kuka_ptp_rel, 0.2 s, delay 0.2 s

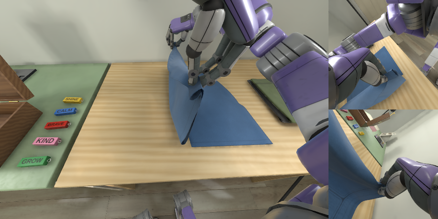R joints 113 47 -57 60 108 -66 -72, 696 -278 152, 42 9 -91, 31 92 23, 2, tips 14 34 125, 21 50 125, 7 52 126, -13 47 121. L joints 144 3 -72 98 118 -81 -11, 316 -143 256, 7 21 -98, 36 91 22, 0, tips 14 -42 124, 19 -57 124, 4 -57 126, -12 -52 121. Torso joints 303. Base. Head -22 52. Camera 188 -28 377, 57 -23 -79, -37 -93 0

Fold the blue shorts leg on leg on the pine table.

R: PTP_REL {A1 0.04, A2 0.01, A3 0.04, A4 -0.12, A5 0.04, A6 -0.10, A7 -0.09}
R: GRIP(0.0)
L: PTP_REL {A1 -0.17, A2 0.01, A3 -0.02, A4 -0.18, A5 0.09, A6 -0.04, A7 -0.12}
L: GRIP(0.0)
